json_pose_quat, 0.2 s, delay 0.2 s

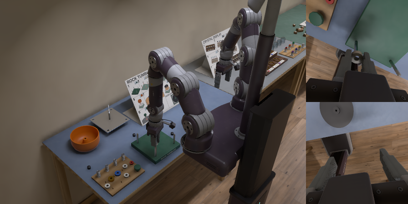R 283 -344 306, -1 0 -100, 0 -100 0, 94. L 341 143 129, 0 0 -100, 31 -95 0, 25. Base. Camera -487 1011 1219, 57 -59 -57, -71 -70 0
{"right": {"position": [0.283, -0.344, 0.306], "rotation": [0.002, -1.000, 0.000, 0.004], "gripper": 0.094}, "left": {"position": [0.341, 0.143, 0.129], "rotation": [0.000, 0.987, 0.158, -0.001], "gripper": 0.025}, "base": [0.000, 0.000, 0.000]}

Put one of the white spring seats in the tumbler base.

{"left": {"position": [0.336, 0.144, 0.111], "rotation": [0.001, 0.987, 0.159, 0.000], "gripper": 0.017}}
